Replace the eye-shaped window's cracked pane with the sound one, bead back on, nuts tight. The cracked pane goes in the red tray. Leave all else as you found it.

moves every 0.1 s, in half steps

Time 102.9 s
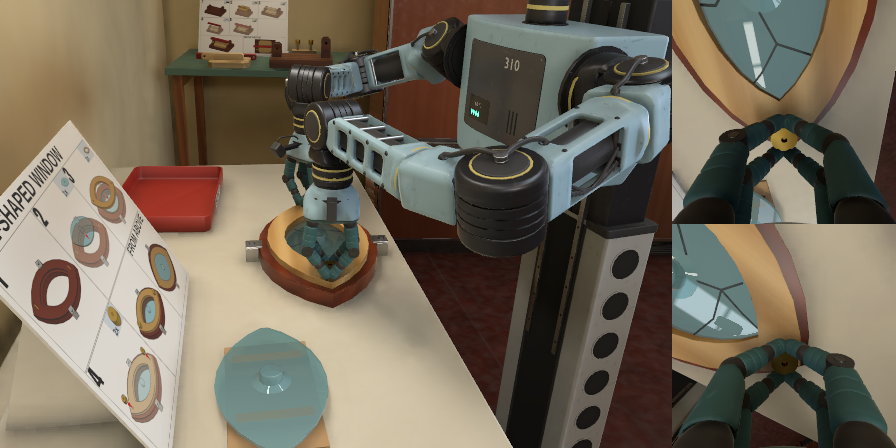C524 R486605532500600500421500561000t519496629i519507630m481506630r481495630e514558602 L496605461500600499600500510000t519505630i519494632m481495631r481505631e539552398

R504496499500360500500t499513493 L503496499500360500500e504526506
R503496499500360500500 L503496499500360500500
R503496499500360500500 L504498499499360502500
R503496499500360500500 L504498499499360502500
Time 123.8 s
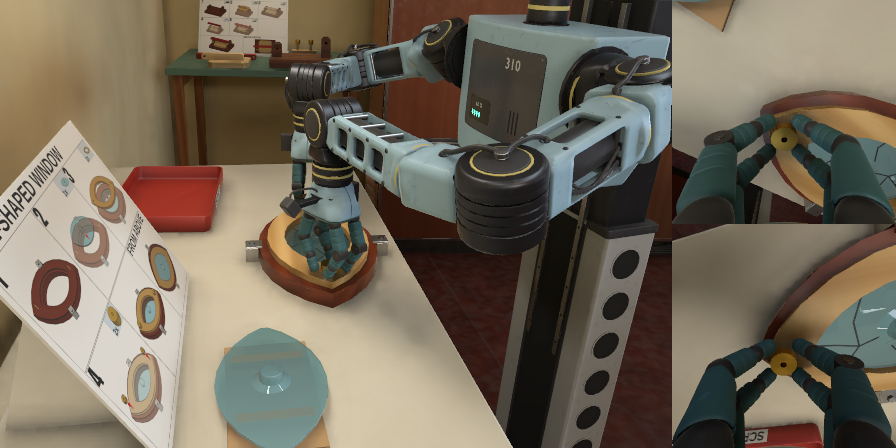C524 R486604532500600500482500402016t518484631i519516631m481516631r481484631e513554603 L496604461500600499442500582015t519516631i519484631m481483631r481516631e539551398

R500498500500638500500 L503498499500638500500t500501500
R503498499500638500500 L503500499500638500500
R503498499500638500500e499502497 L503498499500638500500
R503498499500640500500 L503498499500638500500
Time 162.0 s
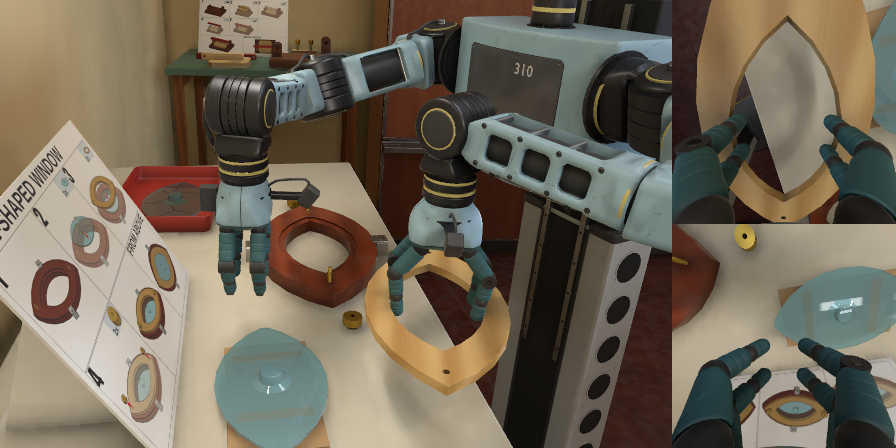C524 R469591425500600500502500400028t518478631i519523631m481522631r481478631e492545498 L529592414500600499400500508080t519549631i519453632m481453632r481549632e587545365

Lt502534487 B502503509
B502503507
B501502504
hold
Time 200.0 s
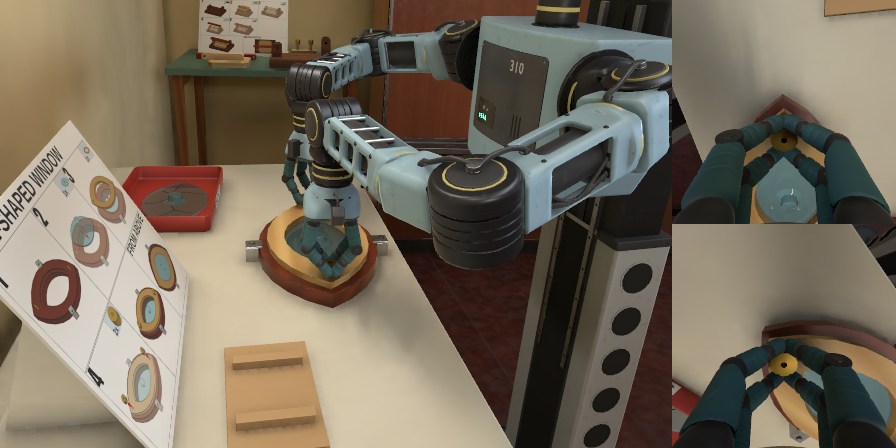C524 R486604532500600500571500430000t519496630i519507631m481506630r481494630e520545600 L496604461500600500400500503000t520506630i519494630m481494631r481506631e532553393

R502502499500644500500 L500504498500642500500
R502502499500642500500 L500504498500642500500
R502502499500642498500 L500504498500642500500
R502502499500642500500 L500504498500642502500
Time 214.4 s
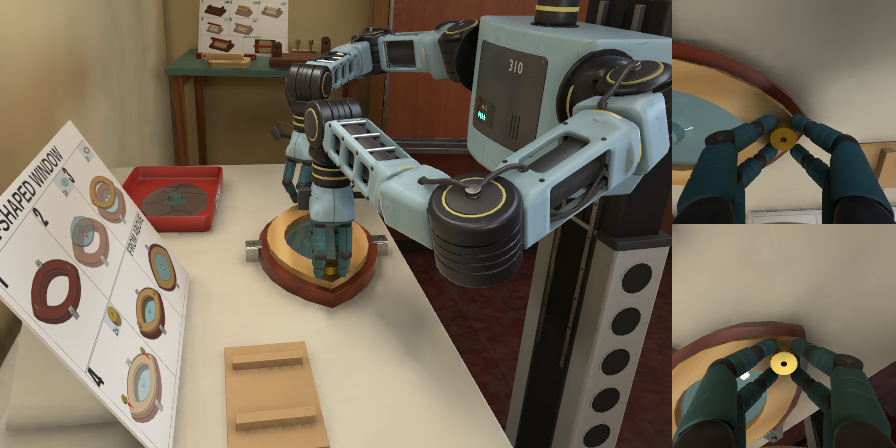C524 R486604532500600500560500580012t519486631i519514631m481514631r481486631e520544600 L496604461500600500509500400011t519513631i519486631m481486631r481513631e533559395

Rt500504500i500496500m500496500r500505500 Lt500495500i500504500m500505500r500495500
Rt500504500i500496500m500496500r500505500 Lt500495500i500504500m500505500r500495500
Rt500504500i500496500m500496500r500505500 Li500504500m500505500r500495500
Rt500504500i500496500m500496500r500500499 Lt500501500i500499500m500503500r500495500
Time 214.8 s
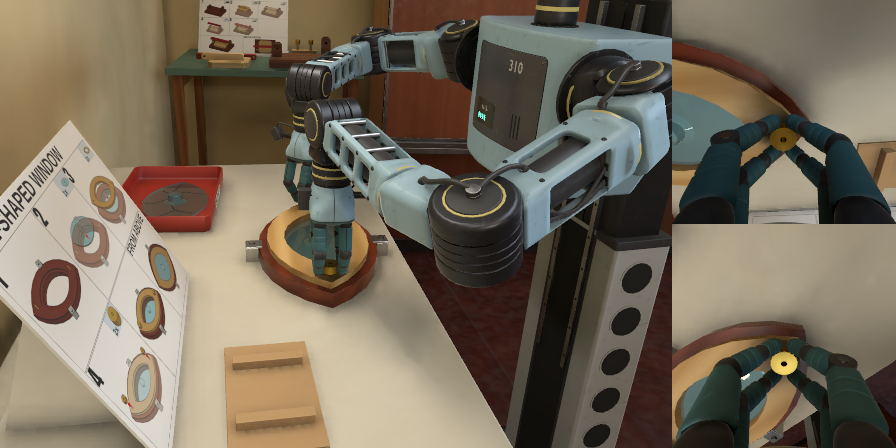C524 R486604532500600500560501580003t519491631i519510631m481510631r481491631e520544600 L496604461500600500509500400003t519509631i519489631m481491632r481508632e533559395

Rt500505500i500501500m500496500r500499499 Lt500497499i500504499m500504498r500496498
Ri500501500m500495500r500499500 Lt500496498i500505498m500505497r500496497
Rm500495500 Li500506498r500496498
Rt500503498i500494498m500496498r500505498
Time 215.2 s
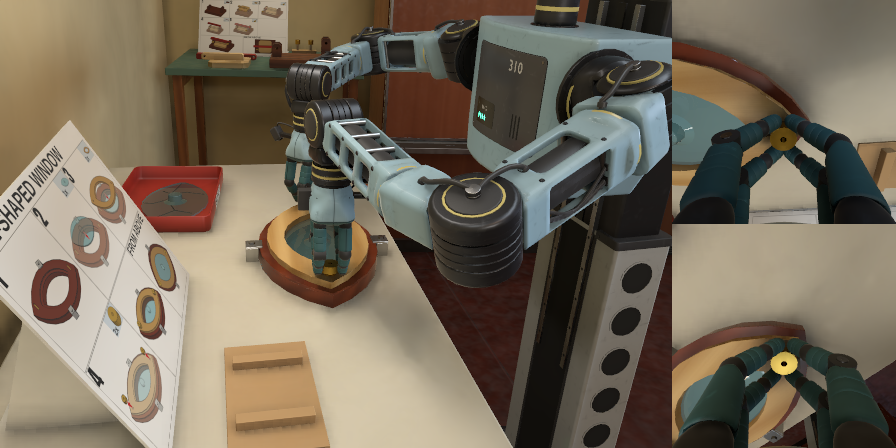C524 R486604532500600500560500580002t519493632i519511631m481508632r481489631e520544600 L496604461500600500509500400002t519508631i519490631m481492631r481507630e533559395

Rt499504498i500492498m500495497r500507498 Lm500504499
R502500498500524500500m500495497 L502498498502524500500
R502500498500568500500 L502498498502568500500
R502498498500608500500 L502498498500608500500
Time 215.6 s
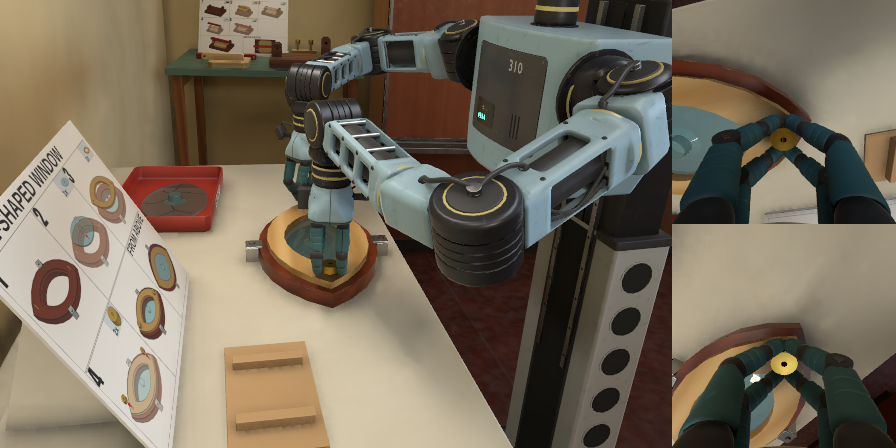C524 R486604532500600499576501565000t519494631i519508631m481508631r481492631e520544600 L496604461500600500486500401001t519507630i519490631m481493631r481507631e533559394

R502500498500630500500 L502498498500630502500
R502500498500636498500e495496497 L502500498500636500500
R502500498500638498500 L502500498500638500500
R502500498500640498500 L502500498500640500500
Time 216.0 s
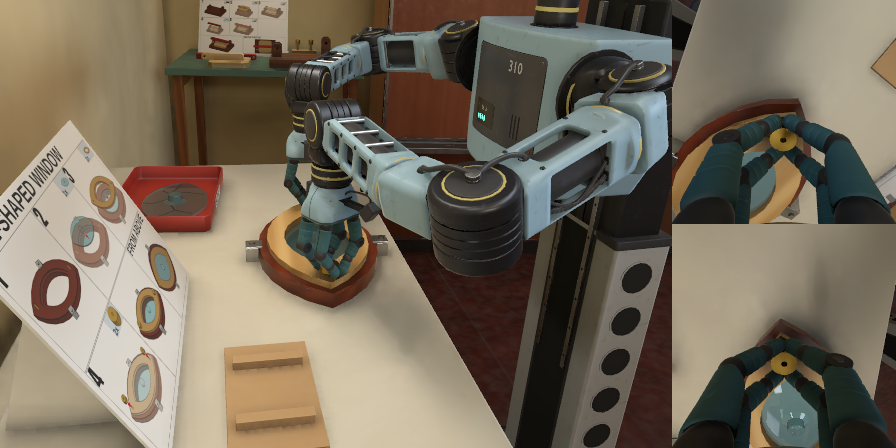C524 R486604532500600499600500491000t519494631i519508631m481508631r481492631e520544600 L496604461500600500419500441000t519507630i519491631m481493631r481507631e532555393

R502500498500640500500 L502498498500640500500
R502500498502640500500 L502498498500638502500
R502500498502640500500 L502500498500638502500
R502500498500640500500 L503500497500638502500
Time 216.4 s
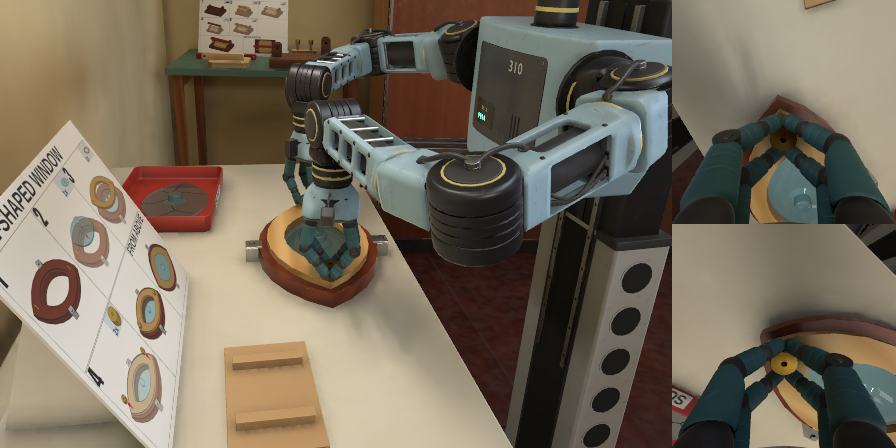C524 R486604532500600500560500420000t519494631i519508631m481508631r481493631e520545600 L496604461500600500402500519000t519507630i519491631m481493631r481507631e531552393

R502500498500640500500 L503498497500638500500
R502500498500638500500 L503498497500638500500
R502500498500638500500 L500498498500638500500
R502500498500640500500 L501498496500640502500
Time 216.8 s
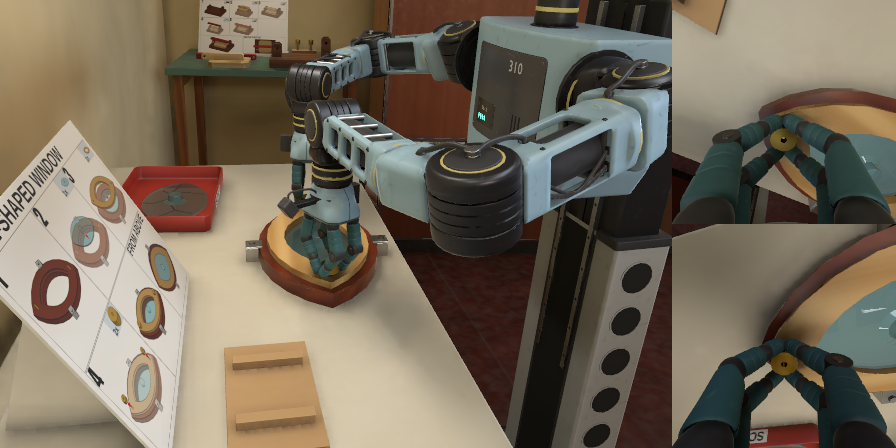C524 R486604532500600500483500401000t519494631i519508631m481508631r481493631e520546600 L496604461500600500447500585000t519507630i519491631m481494631r481507631e531550393

R502498498500640500500e498496500 L501498496500640502500
R502500498500640500500 L501498496500640502500
R502500498500640500500 L500498498500638500500
R502500499500640500500 L500498498500638500500
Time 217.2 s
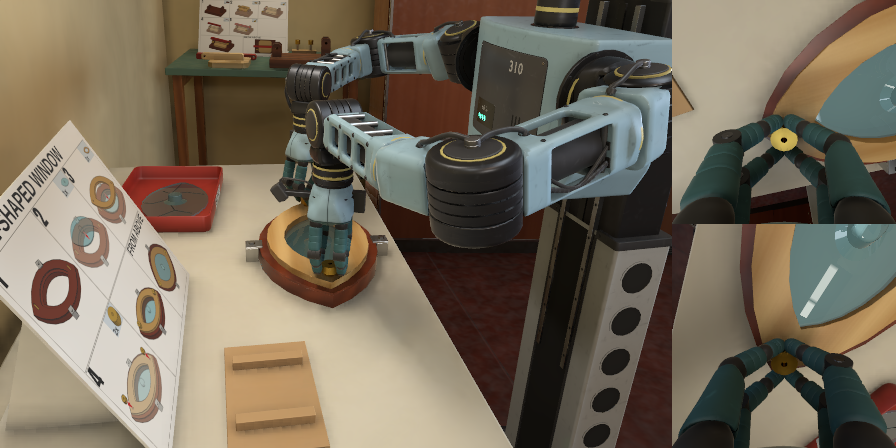C524 R486604532500600500416500446000t519494631i519508631m481508631r481493631e520546600 L496604461500600500526500596000t519507630i519491630m481494631r481507631e530548392

R502498499500638500500 L500498498500638500500
R502498499500638500500 L500498498500638500500
R502498499500638502500 L500498498500638500500
R502500499500640502500 L500498498500638500500
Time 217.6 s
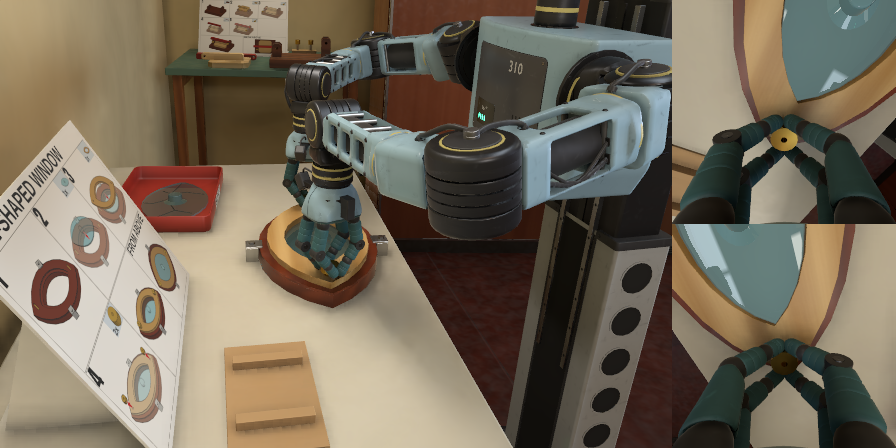C524 R486604532500600500403500525000t519494631i519508631m481508631r481493631e520547600 L496604461500600500588500547000t519507630i519491630m481494631r481507631e530546393

R502498500500640500500 L500498498502638500500
R502498500500640500500e500500500 L502498499502638500500
R502498499500640500500 L502498499500640500500
R502498499502640500500 L502498499500640500500
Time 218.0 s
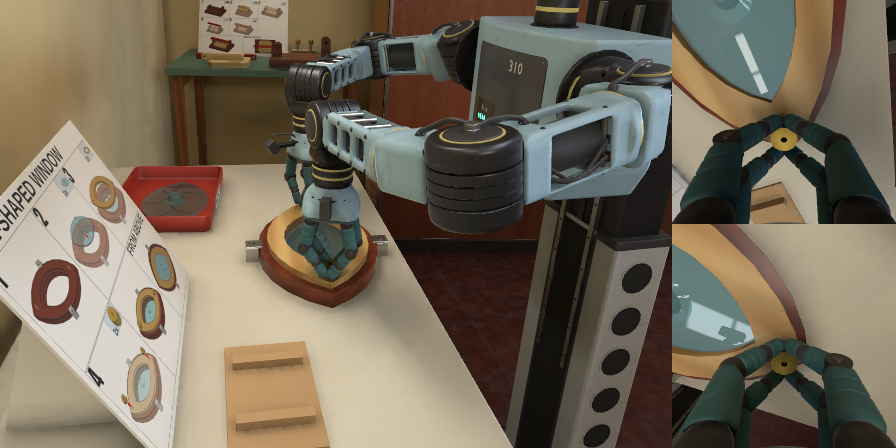C524 R486604532500600500444500583000t519494631i519508631m481508631r481493631e521547600 L496604461500600500597500477000t519507630i519491631m481494631r481507631e530544392

R502500500500640500500 L502498499500638500500
R502498500500614500500 L502498499500614500500
R502498499500570500500 L502498499500570500500
hold
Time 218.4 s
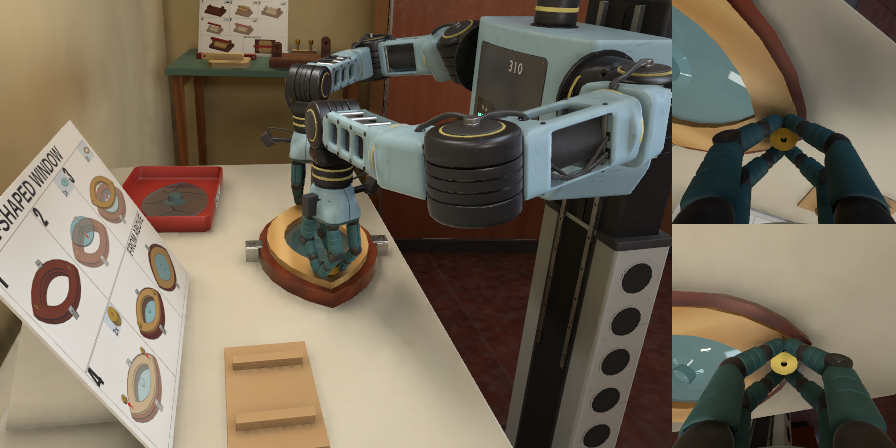C524 R486604532500600500511500599000t519494631i519508631m481508631r481493631e521548600 L496604461500600500559500419000t519507630i519491631m481494631r481507631e530543392

hold
hold
hold
R502498498500496500500 L502498498500496500500r500496498
R502498498500486500500t500501499i500499499m500498499r500501499 L502498498500486500500t499501500i500501499m500500499r500499498
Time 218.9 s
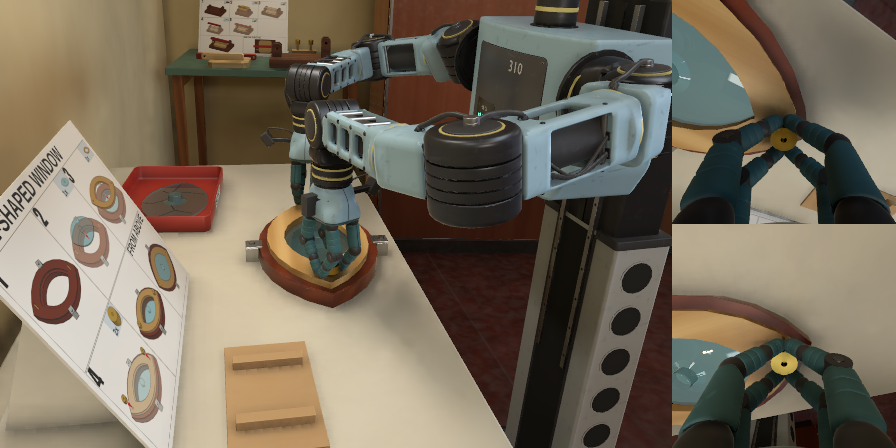C524 R486604532500600500512500599000t519494631i519508631m481508631r481493631e521548600 L496604461500600500558500419000t519507630i519491631m481494631r481507631e530543392

R502498498500448500500t500495500i500504500m500504500r500495500 L502498498500448500500t499506501i500496500m500495500r500504500
R502498500500408502500t500491500i500508500m500508500r500492500e496492499 L502498498500408500500t499509500i500493500m500491500r500508500e502498500
R502498498500378502500t500490500i500508500m500509500r500492500 L502498498500378500500t500508501i500493501m500491501r500509501
R502500500500366502500t500492500i500506500m500508500 L502498498500366500500t500506500i500494500m500493500r500508500
